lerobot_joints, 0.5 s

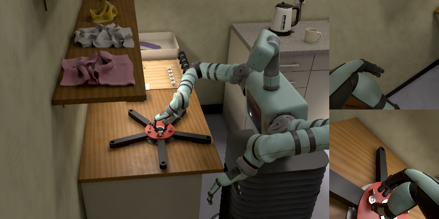R joints 60 65 -61 123 67 -101 119, 491 -220 81, 0 0 -100, 97 -26 0, 21, tips 13 22 104, 20 56 105, 5 56 105. L joints 63 142 -57 125 -82 51 -172, 360 469 311, 0 0 -100, -98 -18 0, 81, tips 13 10 103, 18 -89 104, 3 -90 105. Torso joints 214. Base. Camera 630 1224 1123, -9 -84 -54, -99 11 0
{"right_j1.pos": 59.8, "right_j2.pos": 64.9, "right_j3.pos": -61.1, "right_j4.pos": 123.1, "right_j5.pos": 67.4, "right_j6.pos": -100.7, "right_j7.pos": 119.3, "right_grip.pos": 26, "right_thumb_x.pos": 12.5, "right_thumb_y.pos": 22.1, "right_thumb_z.pos": 104.1, "right_index_x.pos": 19.9, "right_index_y.pos": 56.0, "right_index_z.pos": 105.1, "right_middle_x.pos": 5.1, "right_middle_y.pos": 55.8, "right_middle_z.pos": 104.8, "left_j1.pos": 63.3, "left_j2.pos": 141.8, "left_j3.pos": -57.2, "left_j4.pos": 125.1, "left_j5.pos": -82.0, "left_j6.pos": 51.1, "left_j7.pos": -172.1, "left_grip.pos": 100, "left_thumb_x.pos": 12.7, "left_thumb_y.pos": 10.4, "left_thumb_z.pos": 103.3, "left_index_x.pos": 17.8, "left_index_y.pos": -89.1, "left_index_z.pos": 104.3, "left_middle_x.pos": 3.4, "left_middle_y.pos": -89.5, "left_middle_z.pos": 105.2, "t1.pos": 213.6, "forward.pos": 0.0, "left.pos": 0.0, "turn_left.pos": 0.0}

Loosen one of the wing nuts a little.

{"right_j1.pos": 59.1, "right_j2.pos": 63.8, "right_j3.pos": -63.2, "right_j4.pos": 121.7, "right_j5.pos": 64.6, "right_j6.pos": -99.5, "right_j7.pos": 120.6, "right_grip.pos": 26, "right_thumb_x.pos": 12.7, "right_thumb_y.pos": 22.0, "right_thumb_z.pos": 104.1, "right_index_x.pos": 19.9, "right_index_y.pos": 55.6, "right_index_z.pos": 105.1, "right_middle_x.pos": 5.2, "right_middle_y.pos": 56.0, "right_middle_z.pos": 104.8, "left_j1.pos": 63.3, "left_j2.pos": 141.8, "left_j3.pos": -57.1, "left_j4.pos": 125.1, "left_j5.pos": -82.0, "left_j6.pos": 51.1, "left_j7.pos": -172.2, "left_grip.pos": 100, "left_thumb_x.pos": 12.7, "left_thumb_y.pos": 10.3, "left_thumb_z.pos": 103.3, "left_index_x.pos": 17.8, "left_index_y.pos": -89.0, "left_index_z.pos": 104.3, "left_middle_x.pos": 3.4, "left_middle_y.pos": -89.5, "left_middle_z.pos": 105.3, "t1.pos": 213.3, "forward.pos": 0.0, "left.pos": 0.1, "turn_left.pos": 0.0}
